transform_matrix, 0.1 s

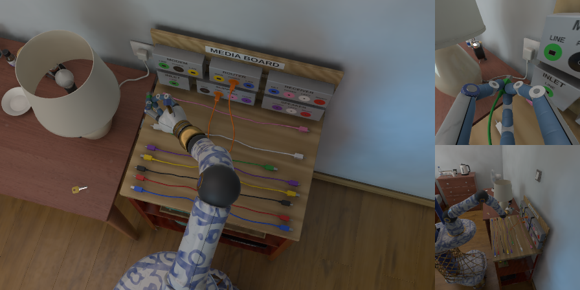R 681 174 912, 65 70 -30, 50 -69 -53, 5, tips 0 -15 146, 3 2 141, -11 7 146. Base. Camera 92 -105 2248, 33 4 -94, 12 -99 0
matrix: 0.579 0.498 0.646 0.681 -0.193 -0.686 0.702 0.174 0.792 -0.531 -0.301 0.912; gripper: 0.005; thumb: 0.000 -0.015 0.146; index: 0.003 0.002 0.141; middle: -0.011 0.007 0.146
base: 0.000 0.000 0.000

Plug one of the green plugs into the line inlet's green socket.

matrix: 0.567 0.364 0.739 0.685 -0.406 -0.657 0.635 0.165 0.717 -0.660 -0.225 0.887; gripper: 0.000; thumb: 0.000 -0.003 0.140; index: -0.001 -0.001 0.139; middle: 0.002 -0.007 0.136
